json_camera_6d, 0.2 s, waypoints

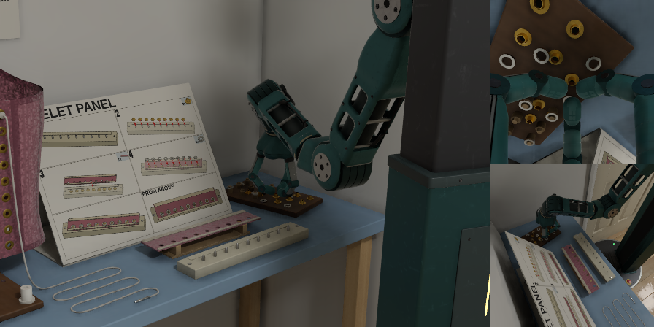R 72 69 1810, -2 95 30, -48 25 -84, 12, tips 0 -14 137, 12 7 136, -12 7 136. Base. Camera 1391, 3 -95 -30
{"arm": {"position": [0.072, 0.069, 1.810], "rotation": [0.876, 0.163, -0.453, -0.481, 0.254, -0.839], "gripper": 0.012, "thumb": [0.000, -0.014, 0.137], "index": [0.012, 0.007, 0.136], "middle": [-0.012, 0.007, 0.136]}, "base": [0.000, 0.000, 0.000]}

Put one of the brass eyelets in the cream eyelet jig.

{"arm": {"position": [0.072, 0.079, 1.813], "rotation": [0.876, 0.163, -0.453, -0.481, 0.254, -0.839], "gripper": 0.012, "thumb": [0.000, -0.014, 0.137], "index": [0.012, 0.007, 0.137], "middle": [-0.012, 0.007, 0.136]}, "base": [0.000, 0.000, 0.000]}
